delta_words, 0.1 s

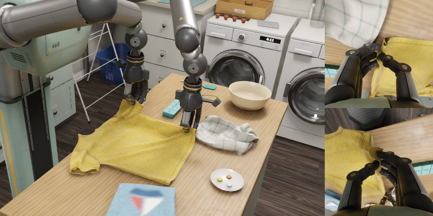R -66 623 1128, -1 100 -2, 58 2 81, 0, tips 0 -7 143, 23 5 145, 0 11 147, -23 5 145. L 126 655 1014, 0 100 -1, -35 -1 -93, 1, tips 0 7 143, 23 -6 145, 0 -11 147, -23 -6 145. Base. Camera 708, 3 50 87, 100 -6 0

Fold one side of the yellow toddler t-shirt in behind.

R left 7 up 6 near 16 tipaway 2 ccw 4 tipright 1 open 1t500504498i500500500m500494498r500500500 L left 2 near 6 tipaway 2 tipright 1 close 1t500496498i500499500m500506498r500500500 B500500500
